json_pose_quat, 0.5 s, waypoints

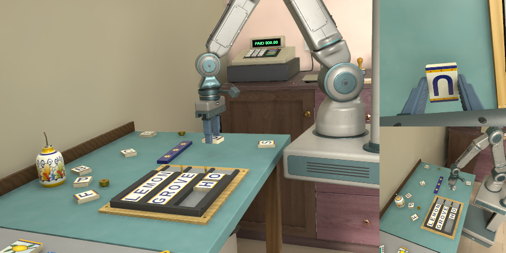R 393 212 69, 0 0 -100, 0 100 0, 41. Base. Camera -225 1309 398, 52 -82 -22, -85 -52 -8
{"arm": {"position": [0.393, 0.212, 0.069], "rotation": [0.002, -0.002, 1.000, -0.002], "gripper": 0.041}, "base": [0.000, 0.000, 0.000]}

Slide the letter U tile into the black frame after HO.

{"arm": {"position": [0.322, 0.311, 0.066], "rotation": [0.001, -0.055, 0.998, 0.000], "gripper": 0.031}}
